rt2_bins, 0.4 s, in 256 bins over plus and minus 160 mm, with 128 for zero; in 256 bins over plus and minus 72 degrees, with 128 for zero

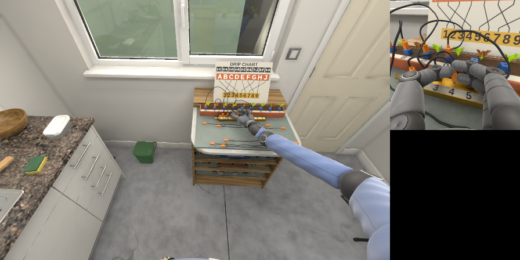R 1076 -295 911, 94 24 -26, 24 -97 -5, 0, tips 0 -14 158, 15 3 159, -15 14 161. Base. Camera 137 -6 1712, 68 2 -73, 2 -100 0

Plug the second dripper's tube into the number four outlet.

0 123 126 127 128 128 128 255 128 124 130 128 130 129 128 130 130 128 128 128
